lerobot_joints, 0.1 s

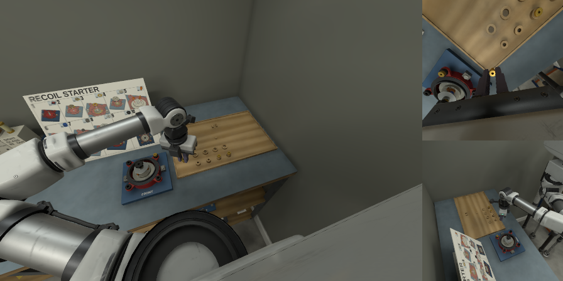R joints -65 101 84 136 79 85 -39, 574 -25 99, 2 -1 -100, -52 -85 0, 13. Torso joints 647. Base. Camera 243 -25 574, 61 -21 -76, -32 -95 0
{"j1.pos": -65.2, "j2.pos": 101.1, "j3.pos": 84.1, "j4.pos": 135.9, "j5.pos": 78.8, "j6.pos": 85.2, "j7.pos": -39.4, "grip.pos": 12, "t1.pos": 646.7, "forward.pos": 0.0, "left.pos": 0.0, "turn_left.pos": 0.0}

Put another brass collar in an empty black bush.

{"j1.pos": -74.2, "j2.pos": 100.4, "j3.pos": 82.4, "j4.pos": 136.4, "j5.pos": 77.6, "j6.pos": 87.2, "j7.pos": -31.6, "grip.pos": 0, "t1.pos": 646.6, "forward.pos": 0.1, "left.pos": 0.0, "turn_left.pos": 0.0}
